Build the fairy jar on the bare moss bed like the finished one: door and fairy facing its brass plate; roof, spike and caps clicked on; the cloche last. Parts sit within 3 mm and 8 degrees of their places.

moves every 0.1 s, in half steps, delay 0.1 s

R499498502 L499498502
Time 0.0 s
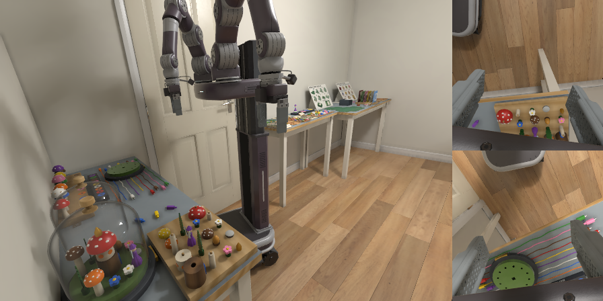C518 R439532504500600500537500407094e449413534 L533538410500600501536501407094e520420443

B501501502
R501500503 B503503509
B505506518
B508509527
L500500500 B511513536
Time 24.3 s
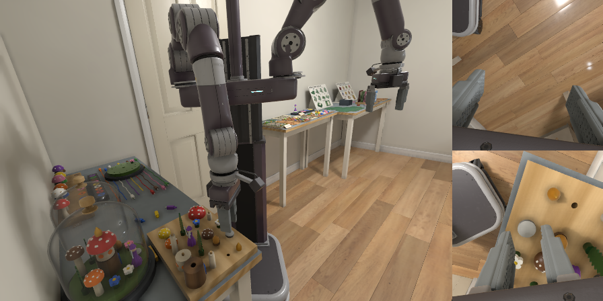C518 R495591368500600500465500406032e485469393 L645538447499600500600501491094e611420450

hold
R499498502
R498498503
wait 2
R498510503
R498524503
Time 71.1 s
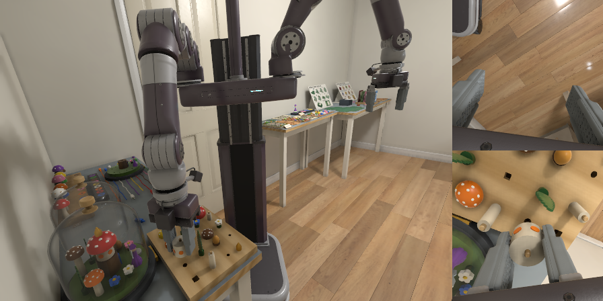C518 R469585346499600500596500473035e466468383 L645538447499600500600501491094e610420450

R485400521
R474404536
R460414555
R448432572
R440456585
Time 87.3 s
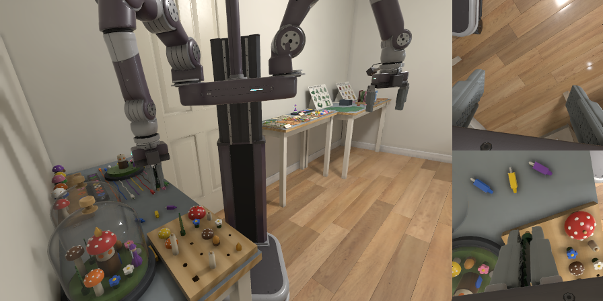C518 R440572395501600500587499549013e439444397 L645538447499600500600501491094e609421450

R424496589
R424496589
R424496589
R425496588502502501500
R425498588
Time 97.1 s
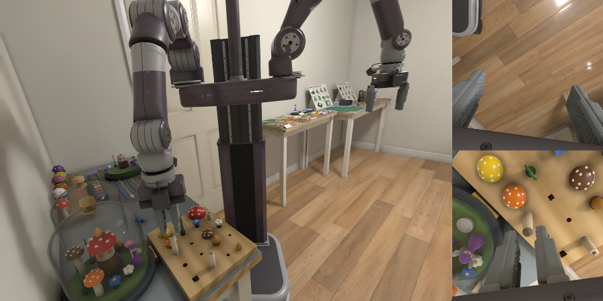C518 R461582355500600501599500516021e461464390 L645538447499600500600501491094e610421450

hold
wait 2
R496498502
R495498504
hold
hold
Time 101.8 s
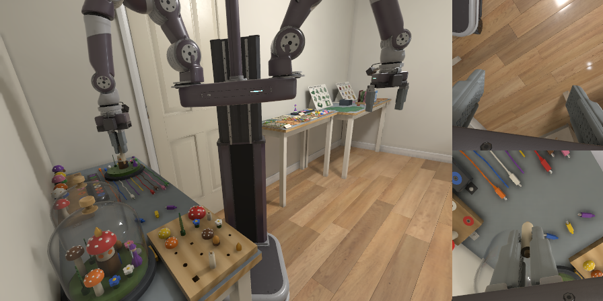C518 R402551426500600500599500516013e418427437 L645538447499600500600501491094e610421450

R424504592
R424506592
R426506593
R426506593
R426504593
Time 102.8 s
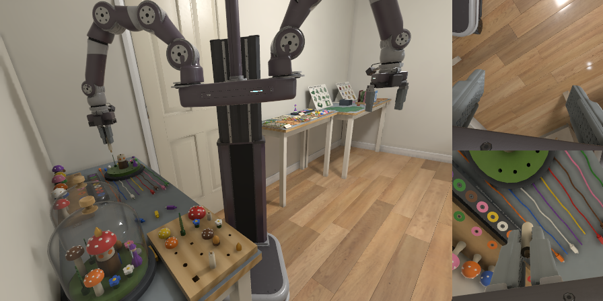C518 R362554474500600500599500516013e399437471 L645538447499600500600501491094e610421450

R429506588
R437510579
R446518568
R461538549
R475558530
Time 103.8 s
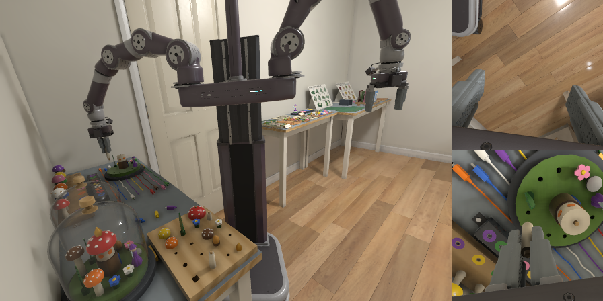C518 R341574499500600501599500515013e389468486 L645538447499600500600501491094e610421450

R501542498
R501522498
hold
hold
hold
hold
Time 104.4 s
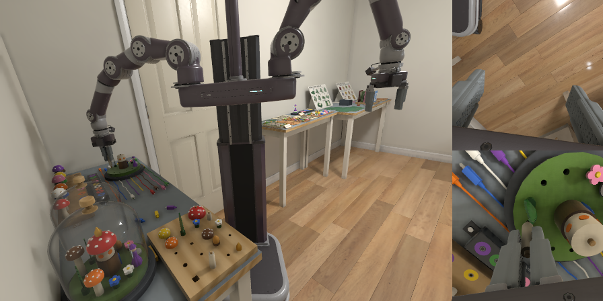C518 R341584499499600501599500515013e389476486 L645538447499600500600501491094e610421450

R501498498
R502498497
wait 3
R501504498
R502512497
R502518497
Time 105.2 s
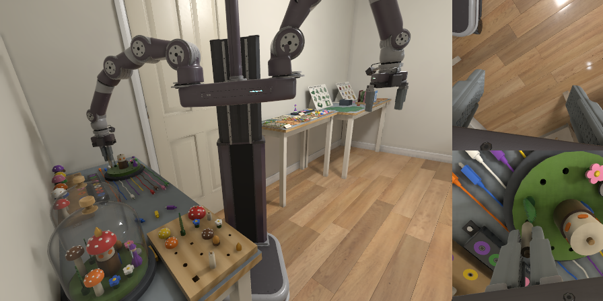C518 R342584499500600501599500515013e389476486 L645538447499600500600501491094e610421450

R501518498
hold
hold
hold
R501504498
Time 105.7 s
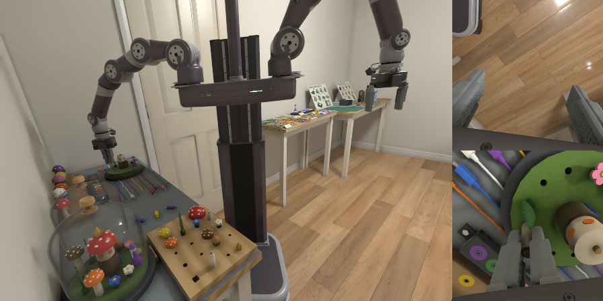C518 R342587499500600501599500515013e389480486 L645538447499600500600501491094e610421450

R501508498500500500510
R501506498500500500508
hold
hold
R501496498
R501480498
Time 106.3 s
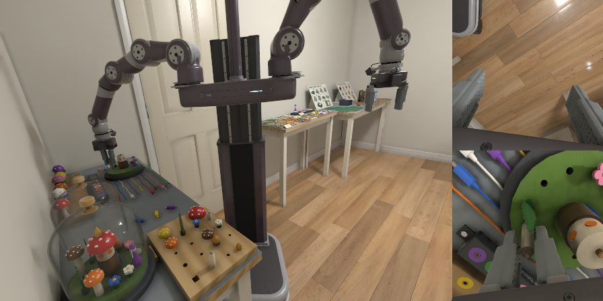C518 R342589499499600501599500515021e389481486 L645538447499600500600501491094e610421450

R501460498
R501438498
R503426495
R513430487500498500500
R522442476500496500500
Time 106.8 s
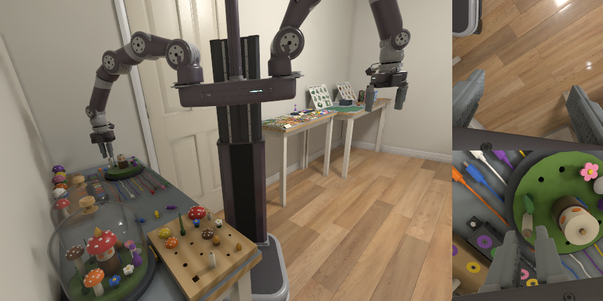C518 R342577498499600501599501515021e389469485 L645538447500600500600500491094e610421450

R539464458499494497500
R551482442499492497500
R564496428500490500500
R571502419500490500500
R576504415499490497500
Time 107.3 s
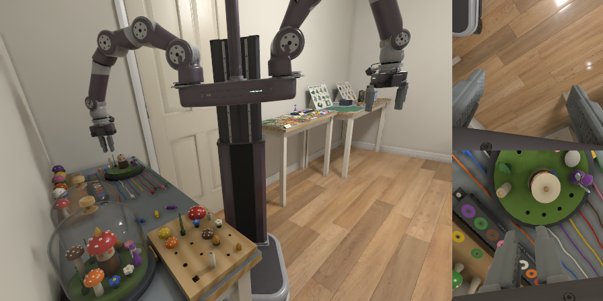C518 R353569487499600501598501521021e392454479 L645538447500600500600500491094e610421450

R578506416499488497500
R577506418498488499500
R575506417498488499503
R575506417498488499500
R575506417498488499500
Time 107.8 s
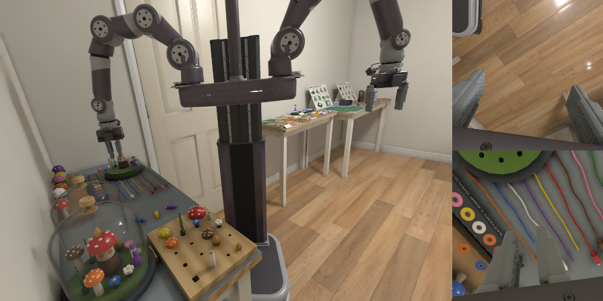C518 R374570465499600501595501531024e397447465 L645538447500600500600501491094e610421450

R575506417499488497500
R575506417501490498500
R575506417500490500500
R577506418498488499500
R577506418498488499500
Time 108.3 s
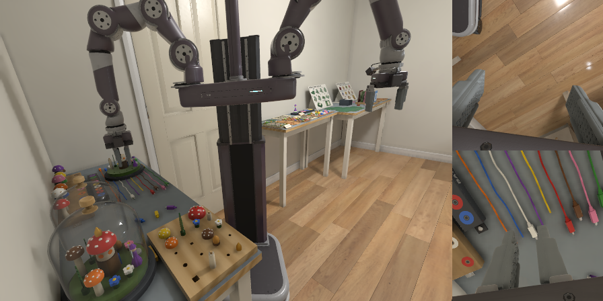C518 R393572444499600502591500540024e407446448 L645538447500600500600500491094e610421450

R577508418498488499500
R577508418498488499500
R577508418498488499500
R579508419498490499500
R579508419498490499500
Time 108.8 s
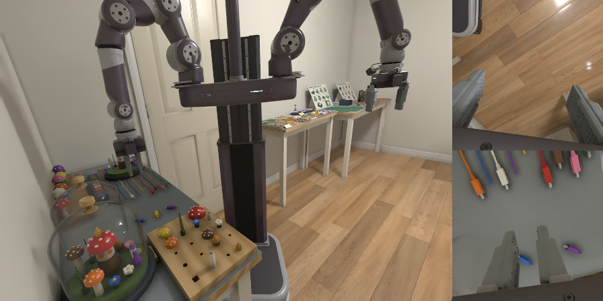C518 R414573422499600501586500550024e424447431 L645538447499600500600501491094e610421450

R579508419498488499500
R578508416498488499500
R578506416499488497500
R577506418498488496500
R577506418498488496500
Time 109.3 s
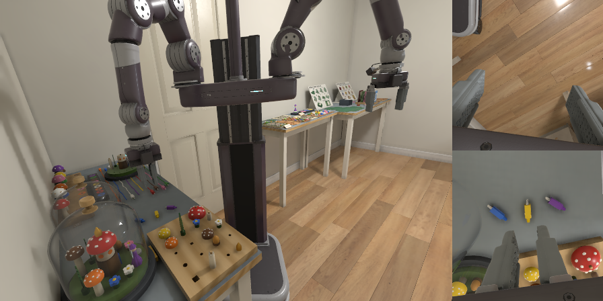C518 R434575401499600502581500559024e440449415 L645538447499600500600501491094e610421450

R575506417498490499500
R572506422498490499500
R567506426499490497500
R557508436499490497500
R546510446497492498500
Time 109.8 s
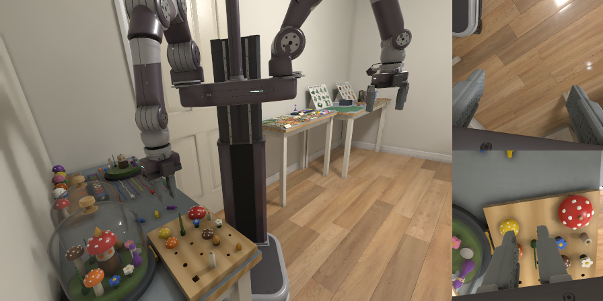C518 R454577381499600501575500567024e456454404 L645538447499600500600501491094e610421450

R535510460497496498500
R524508472499496497500
R511504486
R503500495
hold
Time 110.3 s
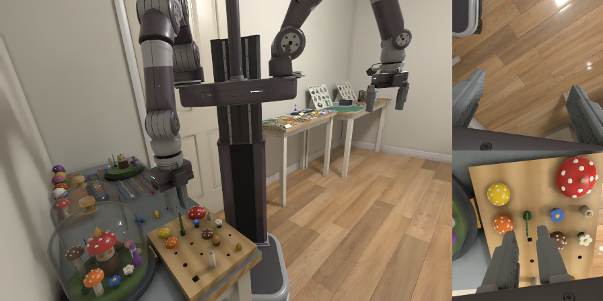C518 R462579371500600501571499570024e461458400 L645538447499600500600501491094e610421450

hold
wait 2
R496500502
R495500504
hold
hold
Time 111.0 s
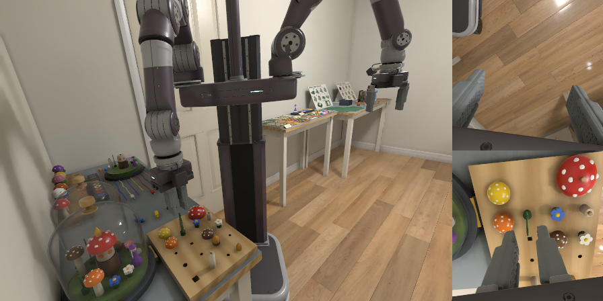C518 R462579371500600501571499570024e461458400 L645538447499600500600501491094e610421450

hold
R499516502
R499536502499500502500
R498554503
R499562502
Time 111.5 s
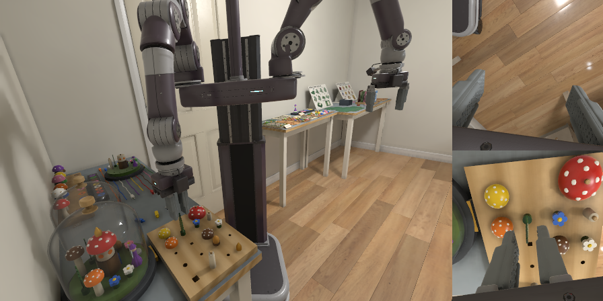C518 R462584372499600501571500570024e461462400 L645538447499600500600501491094e610421450

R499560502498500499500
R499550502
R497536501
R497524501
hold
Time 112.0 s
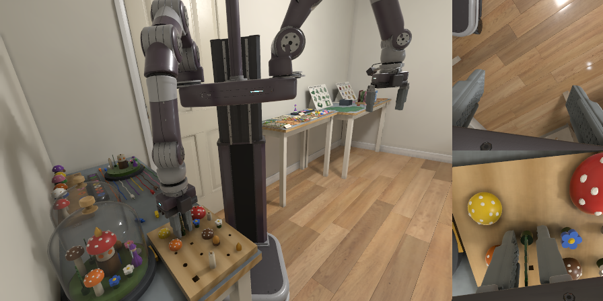C518 R462598372500600501571500570024e461475397 L645538447499600500600501491094e610421450

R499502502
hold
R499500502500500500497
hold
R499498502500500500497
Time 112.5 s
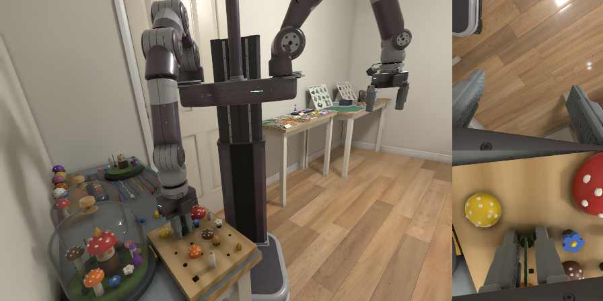C518 R462599372500600500571500570021e461476397 L645538447499600500600501491094e610421450

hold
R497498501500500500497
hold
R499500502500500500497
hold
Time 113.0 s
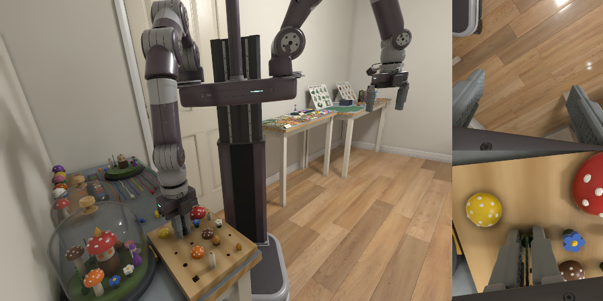C518 R462599372500600500571500570013e461476397 L645538447499600500600501491094e610421450

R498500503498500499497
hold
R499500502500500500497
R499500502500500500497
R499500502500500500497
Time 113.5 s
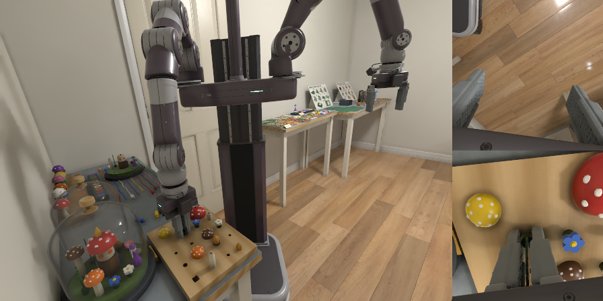C518 R462599372500600500571500570013e461476397 L645538447499600500600501491094e610421450

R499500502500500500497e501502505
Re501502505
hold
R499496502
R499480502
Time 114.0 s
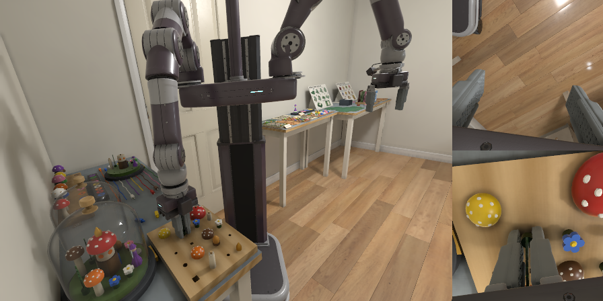C518 R462599372499600500571500570013e462477398 L645538447499600500600501491094e610421450

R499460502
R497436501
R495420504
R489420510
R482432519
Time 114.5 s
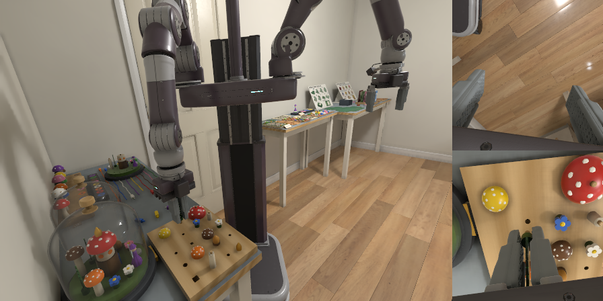C518 R462584372500600499571501570013e461465400 L645538447499600500600501491094e610421450

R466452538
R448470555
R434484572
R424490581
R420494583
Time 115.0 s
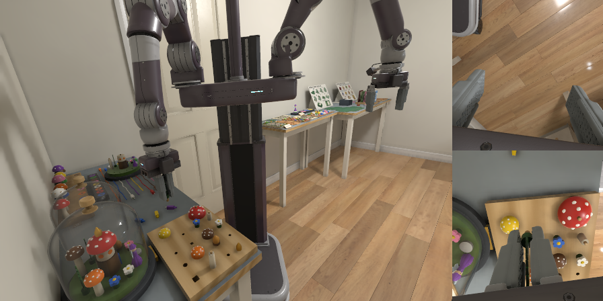C518 R450574385500600499571500570013e454451406 L645538447499600500600501491094e610421450

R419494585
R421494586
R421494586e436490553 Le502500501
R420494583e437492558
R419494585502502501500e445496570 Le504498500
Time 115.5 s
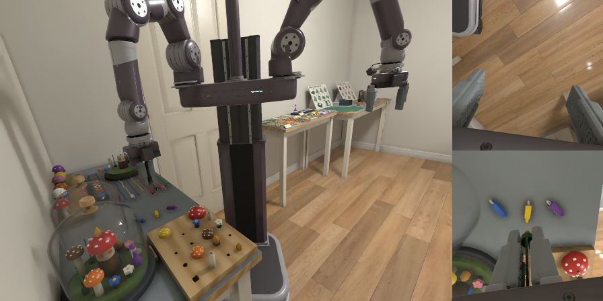C518 R429573406500600499571500570013e437447417 L645538447499600500600501491094e610421450

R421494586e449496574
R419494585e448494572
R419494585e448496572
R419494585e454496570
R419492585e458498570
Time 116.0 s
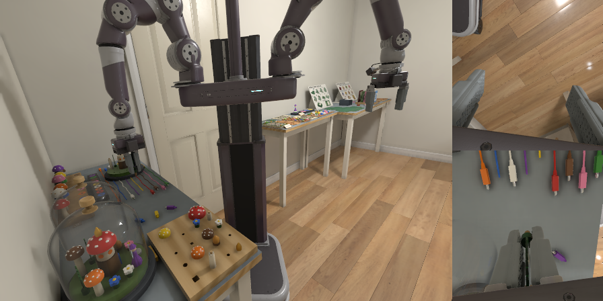C518 R408571428500600499572500570013e422446435 L645538447499600500600501491094e610420450

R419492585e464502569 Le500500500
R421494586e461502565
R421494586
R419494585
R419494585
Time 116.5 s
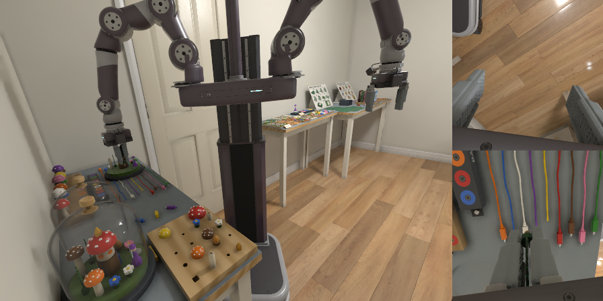C518 R387569450500600499572500570013e411446453 L645538447499600500600501491094e610420450

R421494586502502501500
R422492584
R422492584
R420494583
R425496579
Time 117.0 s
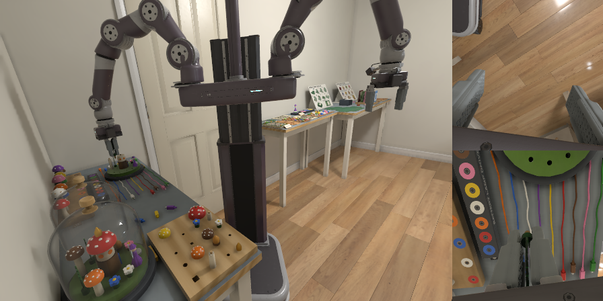C518 R367568471500600499572501569013e403450468 L645538447499600500600501491094e610420450

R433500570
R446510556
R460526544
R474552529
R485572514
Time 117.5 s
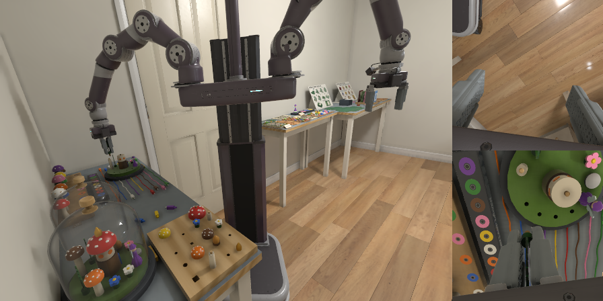C518 R352571486500600499572500569013e397460478 L645538447499600500600501491094e610420450

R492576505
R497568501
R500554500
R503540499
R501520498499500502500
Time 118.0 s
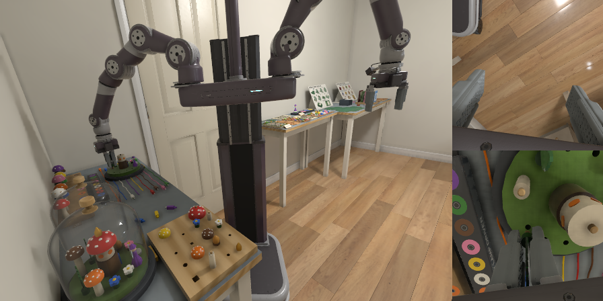C518 R351589488500600499572500569013e394477479 L645538447499600500600501491094e610420450

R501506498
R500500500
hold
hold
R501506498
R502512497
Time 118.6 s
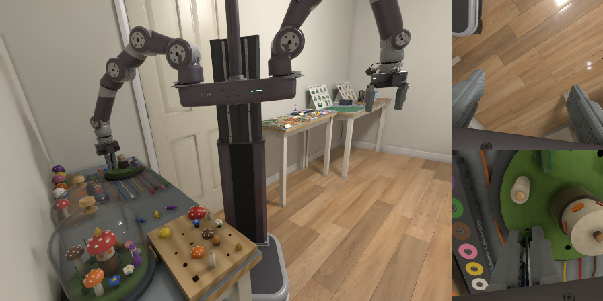C518 R351591488500600499572501569013e394479480 L645538447499600500600501491094e610420450

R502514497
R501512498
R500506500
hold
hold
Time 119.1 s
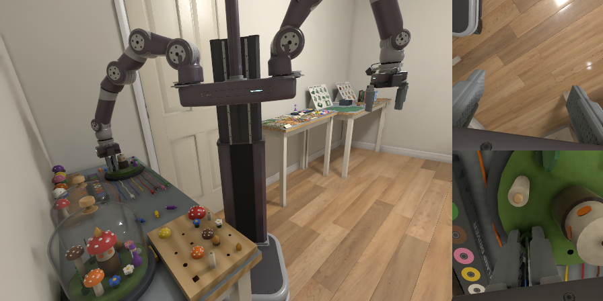C518 R351594487500600499572501569013e394482479 L645538447499600500600501491094e610420450

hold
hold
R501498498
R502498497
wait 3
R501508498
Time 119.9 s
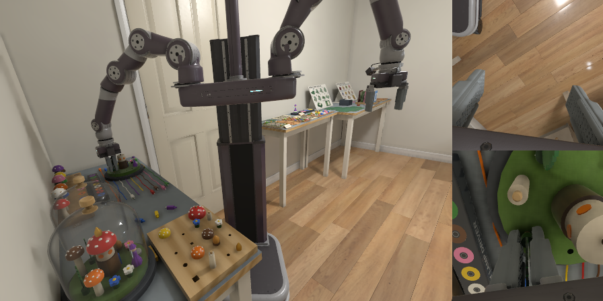C518 R351594487500600499572501569013e394482479 L645538447499600500600501491094e610420450

R501514498500500500507
R501510498
R501500498
R501480498
R501460498
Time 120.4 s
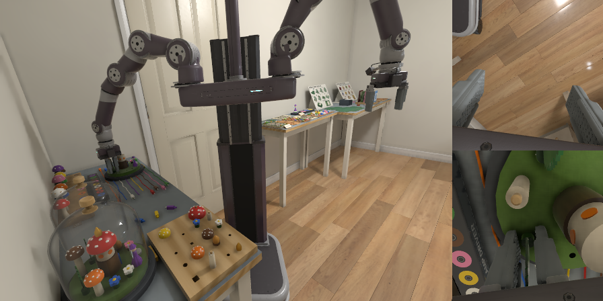C518 R351596487500600499572501569020e394484479 L645538447499600500600501491094e610420450

R500436500
R503420499
R502412497
R506416494
R515432486501504498500
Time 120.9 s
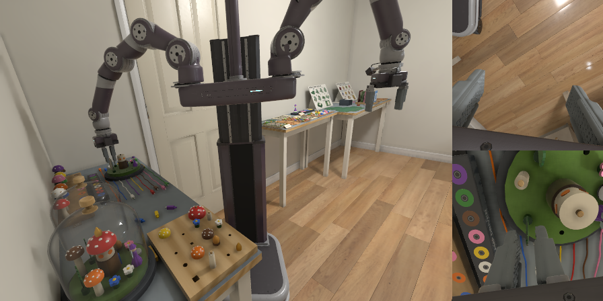C518 R351579487499600499572501569020e395468479 L645538447500600500600501491094e610420450

R526452476501506498500
R542474457499508497500
R558492441499512497500e526468469
R570504432500516500500e533476464
R579508426500516500500e530478457 Le497502501
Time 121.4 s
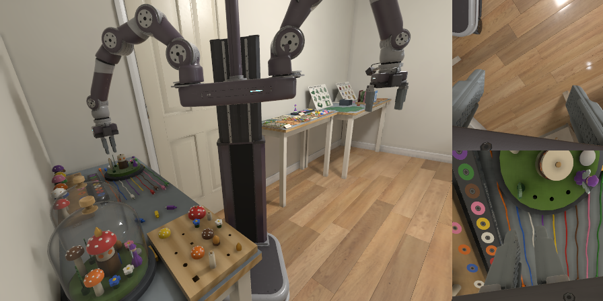C518 R360568479500600499577501564020e400454474 L645538447500600500600500491094e610420450

R583512424498516499500
R583512424498516499509
R580512424501518498500
R580512424499518497500
R581512422498516499500
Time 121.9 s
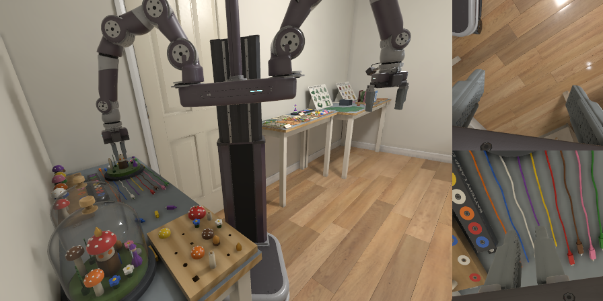C518 R382571459499600500586501551020e408449461 L645538447500600500600500491094e610420450

R581512422498516499500
R581512422498516499500
R578512423498518499500e541506436
R580512424501518498500e550510435 Le499502502
R579512421501516498500e549508429
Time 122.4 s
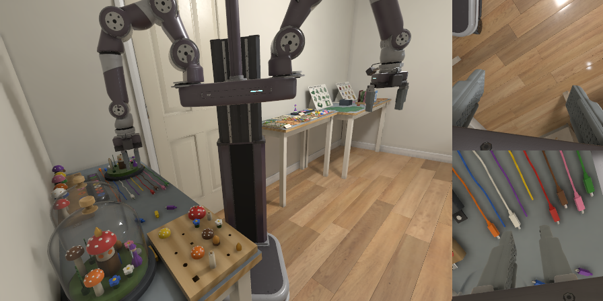C518 R404574440499600500593501538029e415448445 L645538447499600500600501491094e610421450

R579512421500516500500
R578512423500518500500
R578510420498518499500
R578510420498516499500
R579510419498516499500
